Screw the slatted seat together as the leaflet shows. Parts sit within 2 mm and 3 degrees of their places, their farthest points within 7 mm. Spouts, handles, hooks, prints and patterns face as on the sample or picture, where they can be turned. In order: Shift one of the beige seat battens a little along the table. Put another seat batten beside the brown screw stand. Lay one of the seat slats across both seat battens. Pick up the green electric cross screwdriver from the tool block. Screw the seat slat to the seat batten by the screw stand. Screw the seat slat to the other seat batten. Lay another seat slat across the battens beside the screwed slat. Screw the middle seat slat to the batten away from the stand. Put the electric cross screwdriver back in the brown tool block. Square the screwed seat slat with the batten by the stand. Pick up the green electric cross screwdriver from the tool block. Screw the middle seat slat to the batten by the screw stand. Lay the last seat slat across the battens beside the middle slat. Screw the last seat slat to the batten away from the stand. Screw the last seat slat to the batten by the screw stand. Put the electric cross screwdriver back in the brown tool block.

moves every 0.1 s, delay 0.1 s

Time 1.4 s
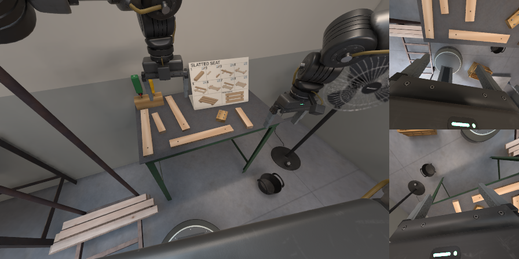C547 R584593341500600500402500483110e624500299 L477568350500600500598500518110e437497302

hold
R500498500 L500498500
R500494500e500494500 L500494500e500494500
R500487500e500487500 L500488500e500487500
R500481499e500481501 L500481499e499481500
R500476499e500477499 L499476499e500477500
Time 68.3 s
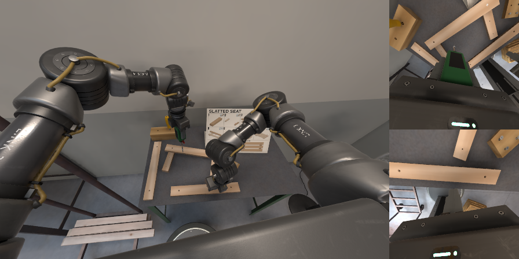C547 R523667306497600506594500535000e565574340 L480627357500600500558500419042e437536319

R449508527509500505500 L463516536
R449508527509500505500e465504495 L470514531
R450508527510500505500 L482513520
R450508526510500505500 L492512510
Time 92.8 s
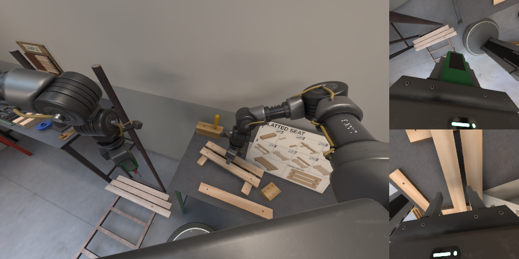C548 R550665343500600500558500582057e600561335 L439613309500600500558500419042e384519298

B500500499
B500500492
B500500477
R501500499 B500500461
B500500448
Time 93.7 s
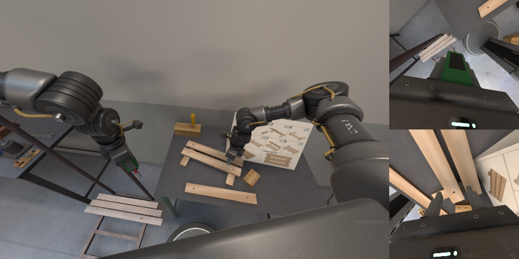C548 R551666343500600500558500582057e597561337 L440613309500600500558500419042e382519295

B500500439
B500500448
R499499500 B500500462
B500500476
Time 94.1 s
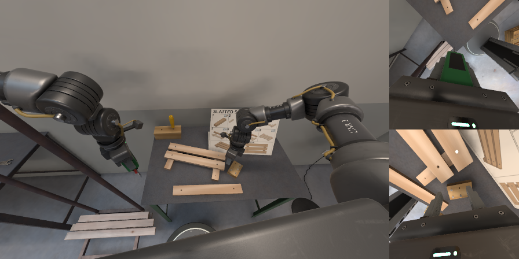C548 R551666343500600500558500582057e598561336 L440613309500600500558500419042e383519296

R498499500 L498499499
R497499500 L497499498
hold
hold
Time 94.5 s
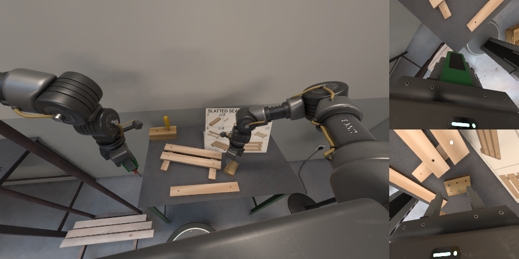C547 R550665343500600500558500582057e600561335 L439613309500600500558500419042e385519298

hold
hold
R491502500501500501460 L504502508
R479504500502500501460 L506506518
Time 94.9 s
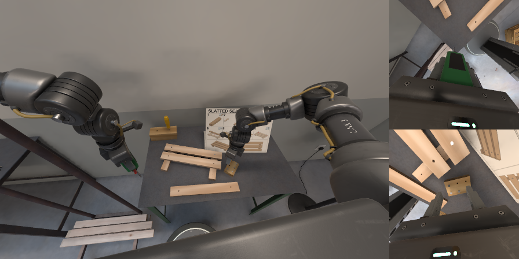C547 R549666343499600500558500582057e599562335 L440613310500600500558500419042e384520299

R461507500504500502460 L511512534
R449510500505500502460 L515516546
R442512500506500503462 L518519552
R440512500506500503500 L520520555e534516522
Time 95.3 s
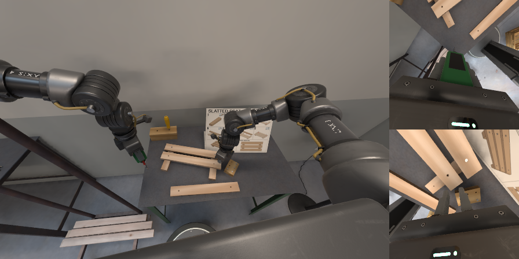C547 R535669343497600505558497581017e590565338 L444618323500600499558499419042e390524304

R440511500507500503500 L520519555e537515521
R439510499507500503500 L521519555e540516520
R439511499507500503500 L520519554e542519519
R440511500506500504500 L520519554e546519517
